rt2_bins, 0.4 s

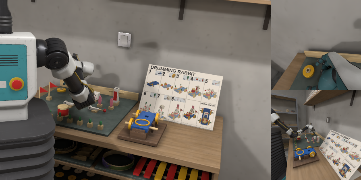R 633 -378 93, 40 63 -67, 78 -62 -12, 43, tips 15 7 124, 15 87 126, 6 44 74, -10 41 66, -22 39 60. Base. Camera -1175 27 690, 86 -41 -32, -40 -91 9

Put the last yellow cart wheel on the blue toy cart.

0 165 144 99 100 127 114 141 128 128 128 128 128 128 128 128 128 128 128 128 128 128 128 128 128 128
